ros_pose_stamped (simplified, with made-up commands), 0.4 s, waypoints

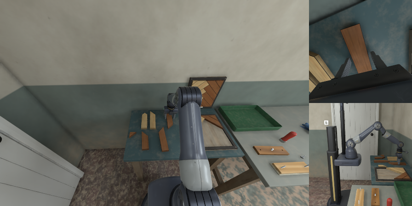R 627 -11 26, -1 0 -100, -4 -100 0, 63. Base. Camera 26 150 733, 75 -3 -66, -4 -100 0
pose: {position: {x: 0.6274, y: -0.0112, z: 0.0264}, orientation: {x: -1.000, y: 0.021, z: 0.005, w: 0.001}}
gripper: {position: 0.0628}
base: {forward: 0.0000, left: 0.0000, turn_left: 0.000}

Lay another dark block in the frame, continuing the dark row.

pose: {position: {x: 0.6271, y: -0.0112, z: 0.0260}, orientation: {x: -1.000, y: 0.016, z: 0.005, w: 0.001}}
gripper: {position: 0.0368}
base: {forward: 0.0002, left: -0.0003, turn_left: 0.000}
